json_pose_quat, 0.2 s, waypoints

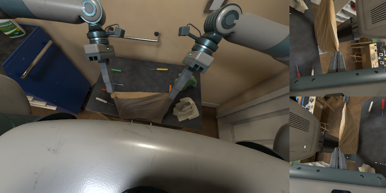R 302 -67 1099, -62 35 -70, 74 -2 -67, 2. L 301 182 1081, -65 -19 -74, -75 1 66, 2. Base. Camera 115 10 1470, 41 6 -91, 15 -99 0
{"right": {"position": [0.302, -0.067, 1.099], "rotation": [0.362, -0.700, -0.601, 0.133], "gripper": 0.002}, "left": {"position": [0.301, 0.182, 1.081], "rotation": [0.313, 0.680, -0.638, -0.181], "gripper": 0.002}, "base": [0.000, 0.000, 0.000]}

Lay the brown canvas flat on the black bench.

{"right": {"position": [0.330, -0.068, 1.072], "rotation": [0.351, -0.701, -0.606, 0.133], "gripper": 0.003}, "left": {"position": [0.327, 0.182, 1.055], "rotation": [0.297, 0.684, -0.644, -0.169], "gripper": 0.000}}
